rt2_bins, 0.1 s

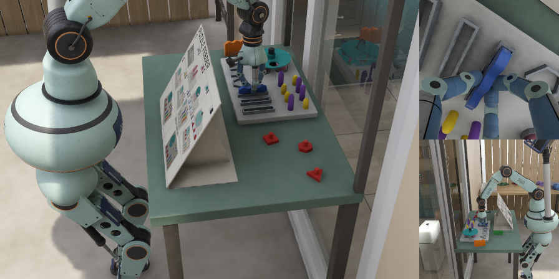R 498 92 49, -1 -10 -99, -1 99 -10, 10, tips 0 -18 147, 7 8 145, -7 8 144. Base. Camera 219 -1295 978, 7 77 -63, 99 -12 -3

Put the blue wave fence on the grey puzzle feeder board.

0 128 128 128 128 128 128 212 128 125 128 133 130 129 124 129 129 128 128 128
